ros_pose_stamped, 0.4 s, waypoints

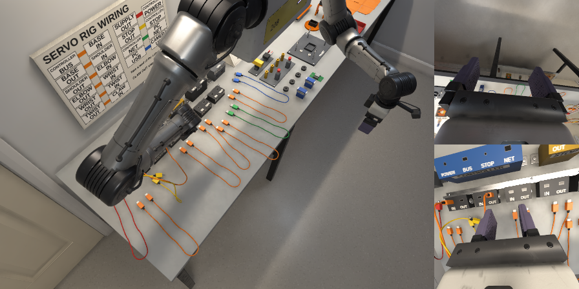R -134 -259 911, -49 0 -87, -1 100 0, 44. L 402 198 944, 0 0 -100, 0 -100 0, 94. Base. Camera 339 -601 1760, -32 40 -86, 79 61 0
right_pose: {position: {x: -0.1344, y: -0.2595, z: 0.9106}, orientation: {x: 0.002, y: -0.968, z: 0.001, w: 0.252}}
right_gripper: {position: 0.0438}
left_pose: {position: {x: 0.4024, y: 0.1976, z: 0.9439}, orientation: {x: -1.000, y: 0.000, z: 0.000, w: 0.000}}
left_gripper: {position: 0.0940}
base: {forward: 0.0000, left: 0.0000, turn_left: 0.000}

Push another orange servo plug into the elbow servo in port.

right_pose: {position: {x: -0.1087, y: -0.2046, z: 0.8793}, orientation: {x: 0.004, y: -0.907, z: 0.002, w: 0.421}}
left_pose: {position: {x: 0.4028, y: 0.1975, z: 0.9437}, orientation: {x: -1.000, y: 0.000, z: 0.000, w: 0.000}}
base: {forward: 0.0000, left: 0.0001, turn_left: 0.000}
